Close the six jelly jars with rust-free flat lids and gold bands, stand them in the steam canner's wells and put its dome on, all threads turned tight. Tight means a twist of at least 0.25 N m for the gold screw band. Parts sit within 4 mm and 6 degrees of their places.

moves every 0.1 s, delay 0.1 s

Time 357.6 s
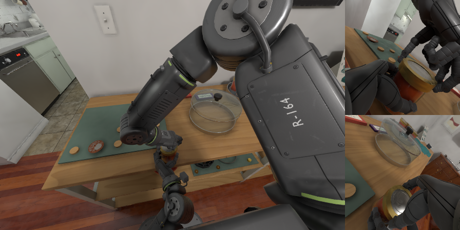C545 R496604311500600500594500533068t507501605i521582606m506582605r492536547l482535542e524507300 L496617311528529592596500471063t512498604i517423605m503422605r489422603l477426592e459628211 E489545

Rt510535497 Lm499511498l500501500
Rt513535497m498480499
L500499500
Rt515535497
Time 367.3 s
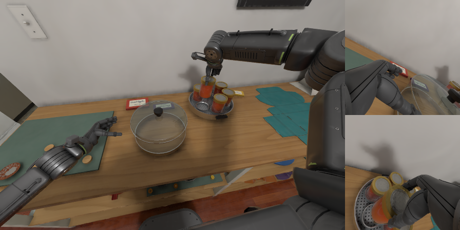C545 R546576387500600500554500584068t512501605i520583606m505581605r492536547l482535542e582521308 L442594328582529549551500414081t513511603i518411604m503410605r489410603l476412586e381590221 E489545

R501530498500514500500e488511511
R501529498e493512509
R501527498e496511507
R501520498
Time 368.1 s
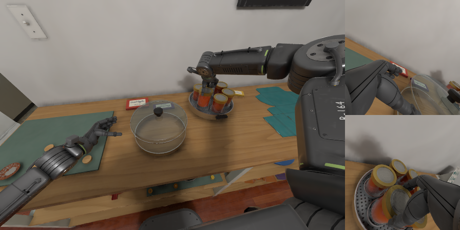C545 R546589387500600500561500579068t512501605i520583606m505581605r492536547l482535542e579526311 L442594328582529549551500414081t513511603i518411604m503410605r489410603l476412586e381590221 E489545

hold
hold
hold
hold
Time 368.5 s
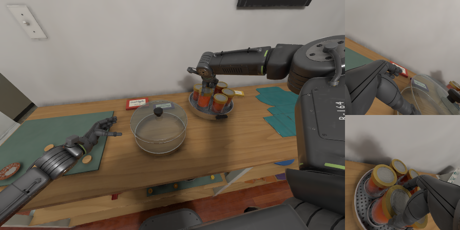C545 R546589387500600500561500579068t512501605i520583606m505581605r492536547l482535542e579526311 L442594328582529549551500414081t513511603i518411604m503410605r489410603l476412586e381590221 E489545

R501497499
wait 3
R501498499
R502499500
R502502500
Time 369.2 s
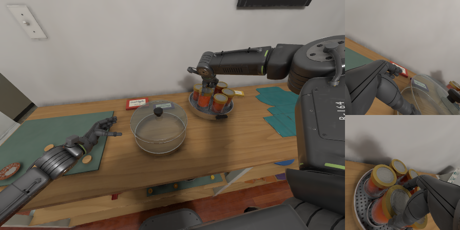C545 R547589388500600500561500579068t512501605i520583606m505581605r492536547l482535542e580526311 L442594328582529549551500414081t513511603i518411604m503410605r489410603l476412586e381590221 E489545

R502505499
R501508499
R500511499
R500512499
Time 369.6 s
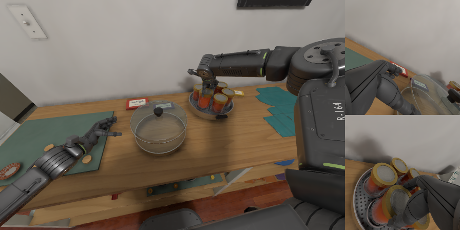C545 R547592388500600500561500579068t512501605i520583606m505581605r492536547l482535542e580527312 L442594328582529549551500414081t513511603i518411604m503410605r489410603l476412586e381590221 E489545

R500511498
R500508498
R501505499
R501502499
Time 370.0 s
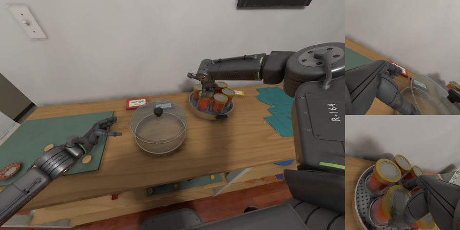C545 R547597388500600500561500579068t511501605i520583606m505581605r492536547l482535542e580529312 L442594328582529549551500414081t513511603i518411604m503410605r489410603l476412586e381590221 E489545

hold
R500499498
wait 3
R500500499t500518500i499493501m501490499
Rt500501500i500499500m500499500
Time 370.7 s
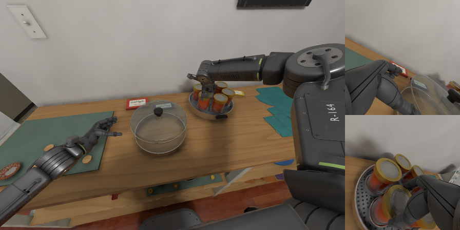C545 R547597388500600500561500579071t511499605i520583606m505582605r492536547l482535542e580529313 L442594328582529549551500414081t513511603i518411604m503410605r489410603l476412586e381590222 E489545

Rt500499500i500501500m500501500
Rt500499500i500502500m500501500
Rt500499501i500502500m500502501
Rt500498500m500503500
Rt501493498i500501499m500507500r500500502l500498502
Rt501493498i500503499m500505500r500499503l500498504
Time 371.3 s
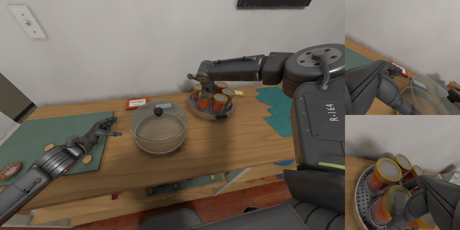C545 R547597388500600500561500579080t512495604i520586605m505588605r492536548l482534543e580530313 L442594328582529549551500414081t513511603i518411604m503410605r489410603l476412586e381590222 E489545

Rr500498506l500499503
Rl501499505
Rr500500503
Rr500500502
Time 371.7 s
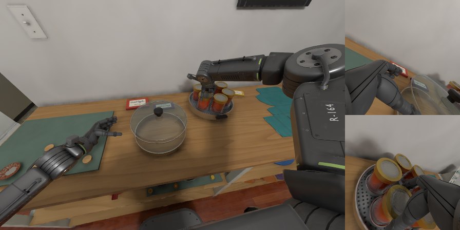C545 R547597388500600500561500579081t512490603i520589604m505590605r492534553l482532548e579530313 L442594328582529549551500414081t513511603i518411604m503410605r489410603l476412586e381590222 E489545

Rr500500502
Rl500500501
hold
Rr500500501
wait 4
R500497499t501499500
R500493499
R496485496500497500500
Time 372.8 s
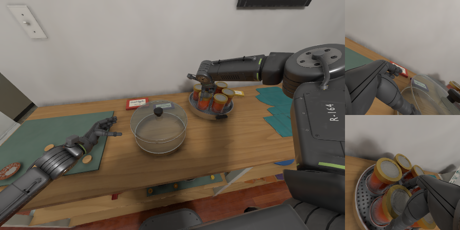C545 R547597388500600500561500579081t512489603i520589604m505590605r492534555l482532550e579529313 L442594328582529549551500414081t513511603i518411604m503410605r489410603l476412586e381590222 E489545

R488476490500492500500e502486494
R475469481500484500500e504481491
R460467472500475500500e505479489
R448470464500467500500e505481489
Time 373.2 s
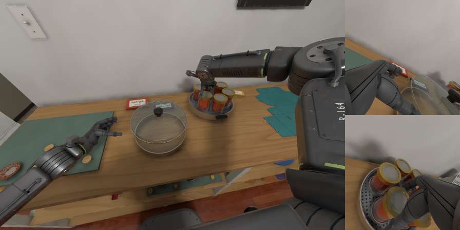C545 R539587383500600500547500588081t513489603i520589604m505590605r492534555l482532550e581524310 L442594328582529549551500414081t513511603i518411604m503410605r489410603l476412586e381590221 E489545

R439476458500461500500e504485490
R434482454500456500500e502489493
R432487452500454500500e498493497
R431490451499453500500e493495501
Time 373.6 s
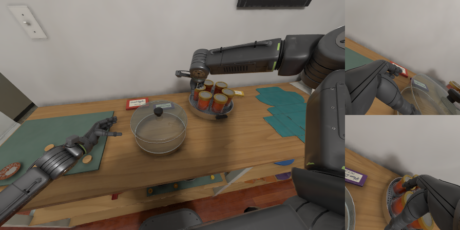C545 R520581370501600501507499600081t513489603i520589604m505590605r492534555l482532550e582519307 L442594328582529549551500414081t513511603i518411604m503410605r489410603l476412586e381590222 E489545

R431494451499454501500e487498505
R433498453499457501500e482500508
R439503457499463501500e478502510
R450505464499471501500e479504510
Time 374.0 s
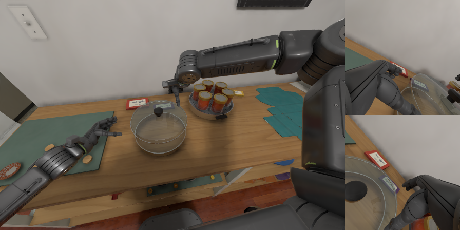C545 R497579354501600501456500590081t513489603i520589604m505590605r492534555l482532550e576518309 L442594328582529549551500414081t513511603i518411604m503410605r489410603l476412586e381590222 E489545

R464507474499480501500e483504508
R478505484500488501500
R490503491500494501500
R497501496
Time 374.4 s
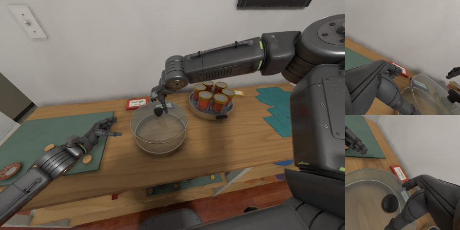C545 R485581346501600501436500577081t513489603i520589604m505590605r492534555l482532550e572518311 L442594328582529549551500414081t513511603i518411604m503410605r489410603l476412586e381590222 E489545

hold
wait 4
R501500500
hold
hold
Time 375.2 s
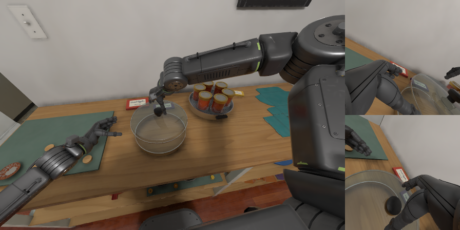C545 R485581345500600500436500577081t513489603i520589604m505590605r492534555l482532550e572519311 L442594328582529549551500414081t513511603i518411604m503410605r489410603l476412586e381590222 E489545

hold
R501504499t500503501i500498501m500497500
R502510498t500508501i500492501m500491500
R502518498t500511501i500488501m500488500
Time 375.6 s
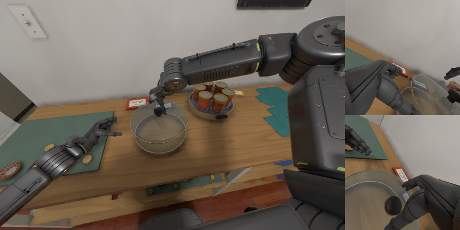C545 R485583345500600500436500576081t513492604i520586605m505587605r492534555l482532550e571519312 L442594328582529549551500414081t513511603i518411604m503410605r489410603l476412586e381590222 E489545

R502523499t500511501i500489500m500488500
R501521499m500495500
R501515499t499505500i500501499m500495500
R501508499i500498500
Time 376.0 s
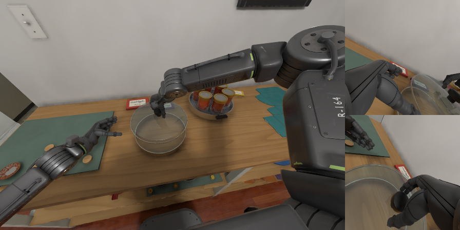C545 R485590345501600500436500576061t513503605i520576605m505576605r492534555l482532550e571523313 L442594328582529549551500414081t513511603i518411604m503410605r489410603l476412586e381590222 E489545

Rt500501500i500499500m501500500
Rt500507500i500494500m500496499r500500499
Rt500501500i500499500m500499500r500499500
Rt500508500i500497500m500495500r500500499
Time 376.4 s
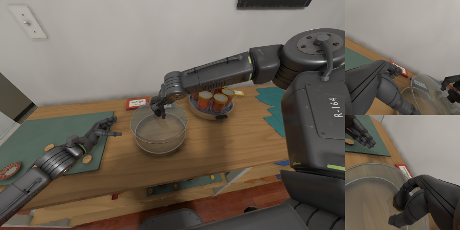C545 R485591345500600500436500576051t513509605i520572606m505571605r492534555l482532550e571523313 L442594328582529549551500414081t513511603i518411604m503410605r489410603l476412586e381590222 E489545

Rt500498500i500501500m500500501r500500501
Rt500503500i500496500m500495500
Rt500503500i500496500m500495500
Rt500503500
Rt500504500i500495500m500495500
Rt500504500i500495500m500495500
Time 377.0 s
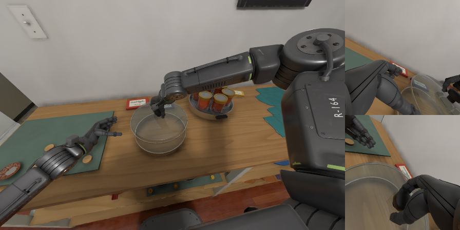C545 R485591345500600500436500576044t513511605i520568606m505567605r492534556l482532550e571523313 L442594328582529549551500414081t513511603i518411604m503410605r489410603l476412586e381590222 E489545

Ri500495500m500495500
Rt500504500i500494500m500495500
Rt500505500i500494500m500495500
Ri500494500m500495500
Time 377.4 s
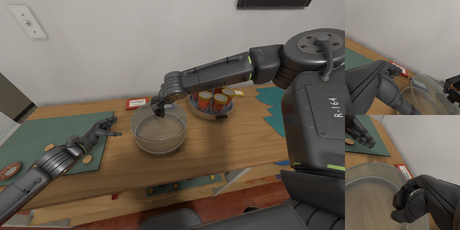C545 R485591345500600500436500577034t513515605i520562606m505561605r492534556l482532550e571523313 L442594328582529549551500414081t513511603i518411604m503410605r489410603l476412586e381590222 E489545

Rt500505500i500499500m500494500
Rt500507499i499495499m500497499r500500499
R501499498t502520494i499489497m500492496r500500498l500501499
Rt503531488i498482494m500487493l501500498
Rt504532487i498481494m499485493r500500497
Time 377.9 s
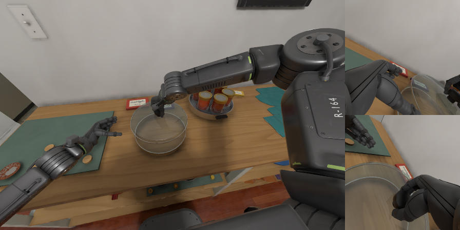C545 R485591345501600500436500577025t513521604i520559605m505557604r492534554l482533549e571523313 L442594328582529549551500414081t513511603i518411604m503410605r489410603l476412586e381590221 E489545

Rt503531487i498481494m499485494l501500498
Rr500500498l501500498
R500495499t503529488m500487495r500500498
R501493499r500500498l500500498
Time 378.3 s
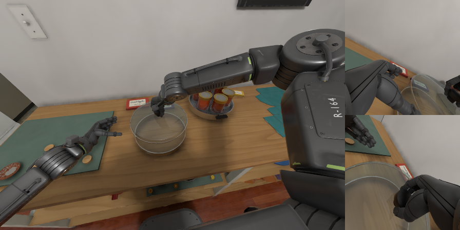C545 R485591345500600500436500577021t512523603i521558605m504555604r492534552l483533546e571524313 L442594328582529549551500414081t513511603i518411604m503410605r489410603l476412586e381590221 E489545

R501488499
R502481500r500500498l500500498e501490495
R504474501
R507464503500501501500t504529488r500500498l500501499
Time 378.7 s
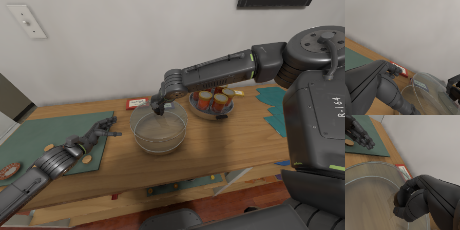C545 R485587345501600500436500576021t512523604i521558605m505555604r492534550l483533544e572521312 L442594328582529549551500414081t513511603i518411604m503410605r489410603l476412586e381590221 E489545

R511457506
R517452510500502500500
R523451514500502500500e516489488
R529450519500502500500i496481494r500501499l500501499e518491487
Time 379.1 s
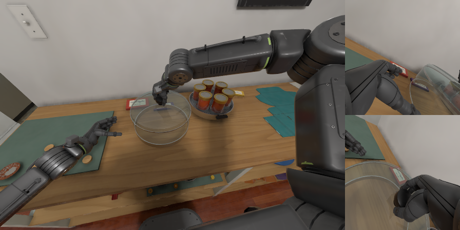C545 R490573349500600500437500578021t512523604i521558605m505555604r492534549l482534544e577517308 L442594328582529549551500414081t513511603i518411604m503410605r489410603l476412586e381590221 E489545

R535452523500503500500e520495488
R541456527500503500500e521499489
R546462530500503500500e520502491
R550468533501503500500r499501499e519505493
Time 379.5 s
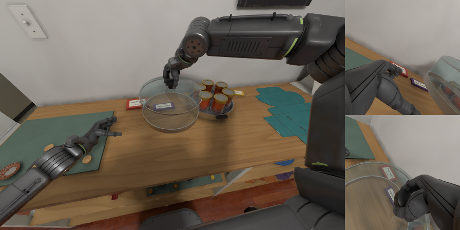C545 R503559358500600499440500580022t513523604i520559605m504555604r492534548l482535543e584516304 L442594328582529549551500414081t513511603i518411604m503410605r489410603l476412586e381589221 E489545

R552473535501504500500e517508495
R554478536501504500500e514509497
R555482537500504500500e510509499
R555485537500503499500e506509501
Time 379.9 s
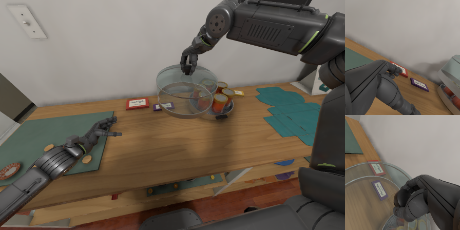C545 R521552371500600499443500582022t513523604i520559605m504555604r491535547l482535543e590520302 L442594328582529549551500414081t513511603i518411604m503410605r489410603l476412586e381590221 E489545

R555488538501503499500e503509503
R555492538501504499500e499509505
R555495537501504500500e496510507
R553498536e492510509
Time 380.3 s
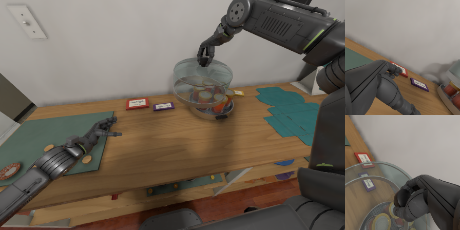C545 R543550387500600499447500585022t513523604i520559605m504555604r491535547l482535543e591523304 L442594328582529549551500414081t513511603i518411604m503410605r489410603l476412586e381589221 E489545

R549499533501503500500e488510512
R543501529e484509514
R536501524501502499500e481507514
R529502519501502499500
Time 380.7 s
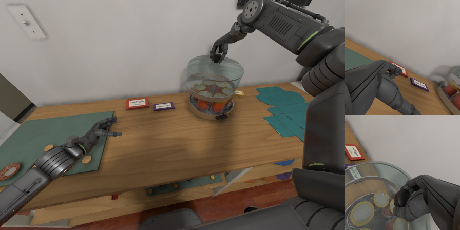C545 R556551396499600499449500586022t513523604i520559605m504555604r491535547l482535543e587526307 L442594328582529549551500414081t513511603i518411604m503410605r489410603l476412586e381590221 E489545

R520501514
R513501509
R507499504
hold
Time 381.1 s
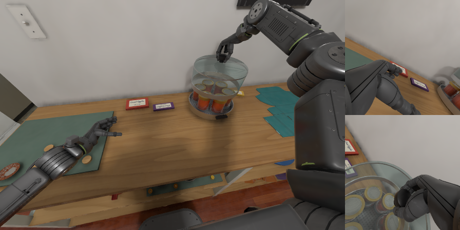C545 R563553401500600500450500586021t513523604i520559605m504555604r491535547l482535543e583528310 L442594328582529549551500414081t513511603i518411604m503410605r489410603l476412586e381590221 E489545

hold
hold
Rt502528488r500501500
hold
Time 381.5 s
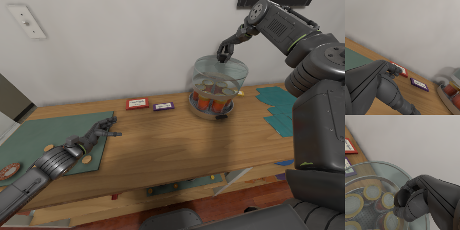C545 R563553401500600500450500586021t513523604i520558605m504555604r491535547l482535543e582528311 L442594328582529549551500414081t513511603i518411604m503410605r489410603l476412586e381590221 E489545

R498495497
R497494496
hold
hold
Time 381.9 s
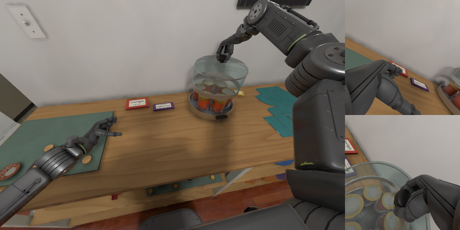C545 R562553401500600500450500586021t512523603i520558605m504555604r491536547l482535543e583528310 L442594328582529549551500414081t513511603i518411604m503410605r489410603l476412586e381590221 E489545

hold
hold
R500498497
R500501497
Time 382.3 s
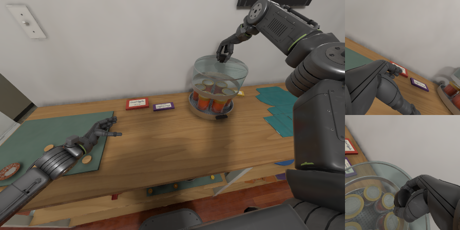C545 R563553401500600500450500586021t512523603i520558605m504555604r491536547l482535543e583528310 L442594328582529549551500414081t513511603i518411604m503410605r489410603l476412586e381590221 E489545

R501506496
R501511497
R502519497
R502525497
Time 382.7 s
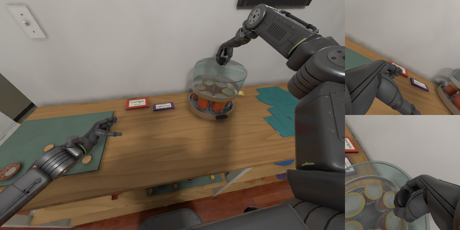C545 R563558401500600500450500586021t512523603i520558605m504555604r491536547l482535543e586531310 L442594328582529549551500414081t513511603i518411604m503410605r489410603l476412586e381590221 E489545

R501530497
R500531497
R500528497e507511499
R499523497e504509500
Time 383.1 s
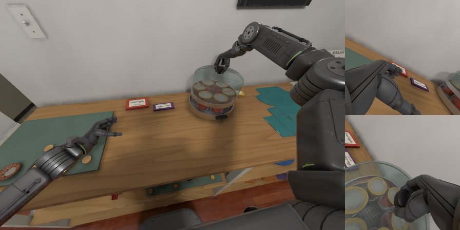C545 R563570401500600500450500586021t512523603i520558605m504555604r491536547l482535543e590536309 L442594328582529549551500414081t513511603i518411604m503410605r489410603l476412586e381590221 E489545

R499515497e502506500
R499509497e500505502
Re499502501
hold
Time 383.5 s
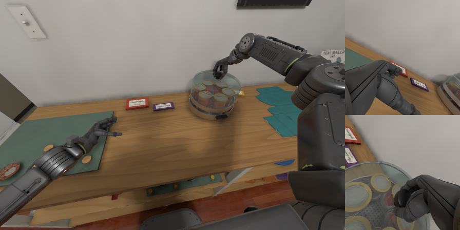C545 R563576401500600500450500586021t512523603i520558605m504555604r491536547l482535543e591537308 L442594328582529549551500414081t513511603i518411604m503410605r489410603l476412586e381589221 E489545

hold
hold
hold
hold
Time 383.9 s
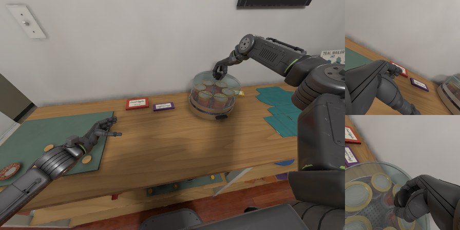C545 R564576401500600500450500586021t512523603i520558605m504555604r491536547l482535543e591538308 L442594328582529549551500414081t513511603i518411604m503410605r489410603l476412586e381590221 E489545

R500495499
hold
hold
hold
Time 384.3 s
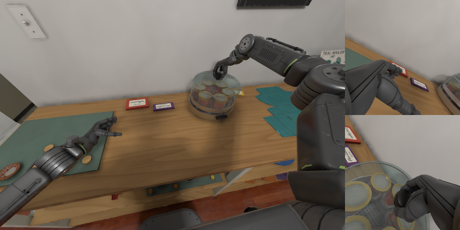C545 R564576401500600500450500586021t512523603i520558605m504555604r491536547l482535543e591538309 L442594328582529549551500414081t513511603i518411604m503410605r489410603l476412586e381590221 E489545

hold
R498495497
R498496497
R498497497
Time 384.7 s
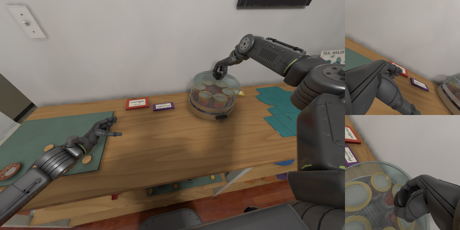C545 R563576401500600500450500586021t512523603i520558605m504555604r491536547l482535543e591538309 L442594328582529549551500414081t513511603i518411604m503410605r489410603l476412586e381590221 E489545

R499498498
R499500498
R499503498
R499506497
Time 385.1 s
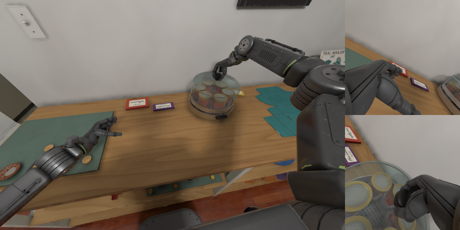C545 R563578401500600500450500586021t512523603i520558605m504555604r491536547l482535543e591538309 L442594328582529549551500414081t513511603i518411604m503410605r489410603l476412586e381590221 E489545

R499507497
R500508498
R500509498
R499508498
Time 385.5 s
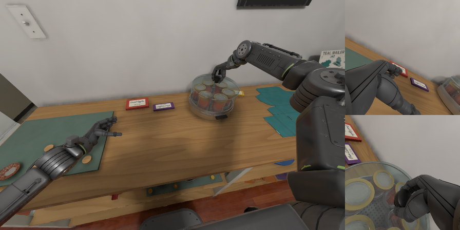C545 R563582401500600500450500586021t512523603i520558605m504555604r491536547l482535543e592540309 L442594328582529549551500414081t513511603i518411604m503410605r489410603l476412586e381590221 E489545

R499505497
R499501497
Rt502527490i498480494
hold
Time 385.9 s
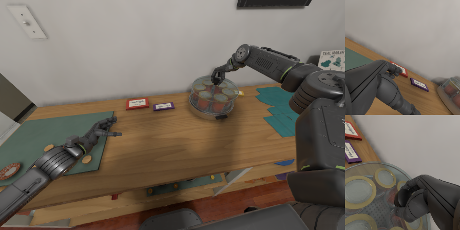C545 R563584401500600500450500586020t512523603i521558605m504555604r491536547l482535543e592541309 L442594328582529549551500414081t513511603i518411604m503410605r489410603l476412586e381590221 E489545

R500499499
hold
hold
hold
R500496499
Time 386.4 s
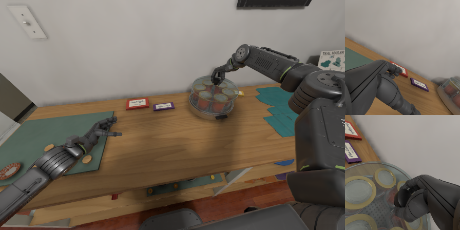C545 R563584401500600500450500587020t512523603i521557605m504554604r491536547l482535543e592541309 L442594328582529549551500414081t513511603i518411604m503410605r489410603l476412586e381590221 E489545

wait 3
R500496498
hold
hold
Rt503528489i496481493
hold
hold
R500495498
hold
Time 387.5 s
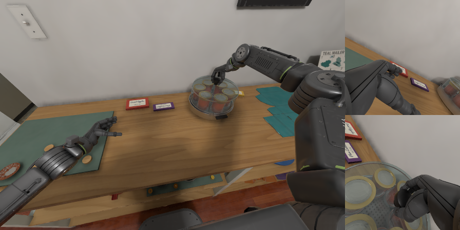C545 R563584401500600500450500586021t512523603i521557605m504554604r491536547l482535543e592541309 L442594328582529549551500414081t513511603i518411604m503410605r489410603l476412586e381590221 E489545

R500499498t502523492i497485495m500491496
Rt501509498i499494499m500496499
Rt500499500i500500501m500501500
Ri500501500m500501500
Rt500498500m500501500
Rt500498500i500501499m500501500
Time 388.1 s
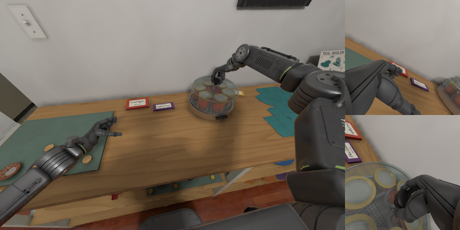C545 R563584401500600500450500586027t512520604i521561605m504557605r491536547l482535543e592541309 L442594328582529549551500414081t513511603i518411604m503410605r489410603l476412586e381590221 E489545

Rt500495500i500504500m500506500r500500501l500500501
Rt500489500i499511500m501514500l500500502
Rt500485501i499518500m501520500r500498505l500499502
Rt500482501i499519500m501519500r500499503l501498505
Rt500485500m500514500r500497504l500499503
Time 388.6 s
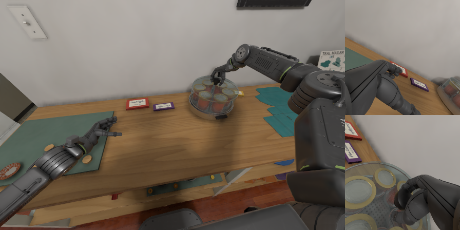C545 R563584402500600500450500586059t512505605i520578605m505575605r491534551l482534546e592542310 L442594328582529549551500414081t513511603i518411604m503410605r489410603l476412586e381590222 E489545

Rr500498503l500500503
Ri500501500r500499503l500500502
Rm500501500
hold
